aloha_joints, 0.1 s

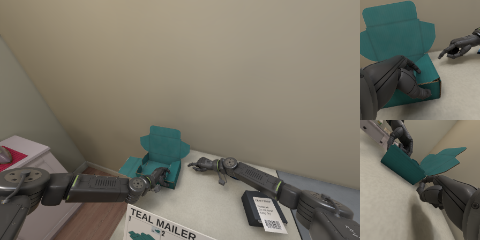R joints 41 46 -67 78 132 -27 -83, 551 -148 820, 23 39 -89, 46 76 45, 0, tips 28 66 79, 24 92 102, 5 34 54, -8 32 49, -19 31 46. L joints 76 36 -121 105 164 33 -36, 496 15 853, 8 -58 -81, -97 14 -19, 32, tips 13 -8 104, 12 -68 105, 5 -37 61, -8 -34 55, -18 -33 49. Torso joints 759. Base. Camera 142 -10 1449, 83 -8 -55, -10 -100 0
[1.330, 0.627, -2.115, 1.836, 2.862, 0.580, -0.624, 0.39, 0.013, -0.008, 0.104, 0.012, -0.068, 0.105, 0.005, -0.037, 0.061, -0.008, -0.034, 0.055, -0.018, -0.033, 0.049, 0.709, 0.797, -1.165, 1.359, 2.311, -0.465, -1.455, 0.00, 0.028, 0.066, 0.079, 0.024, 0.092, 0.102, 0.005, 0.034, 0.054, -0.008, 0.032, 0.049, -0.019, 0.031, 0.046, 0.759, 0.000, 0.000, 0.000]

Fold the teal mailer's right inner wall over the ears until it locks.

[1.327, 0.623, -2.114, 1.829, 2.862, 0.576, -0.623, 0.36, 0.012, -0.010, 0.104, 0.013, -0.066, 0.105, 0.005, -0.037, 0.061, -0.008, -0.034, 0.054, -0.018, -0.033, 0.049, 0.991, 0.898, -1.534, 1.629, 2.057, -0.275, -1.001, 0.00, 0.028, 0.066, 0.080, 0.024, 0.092, 0.102, 0.005, 0.033, 0.054, -0.008, 0.031, 0.050, -0.019, 0.031, 0.046, 0.760, 0.000, 0.000, 0.000]
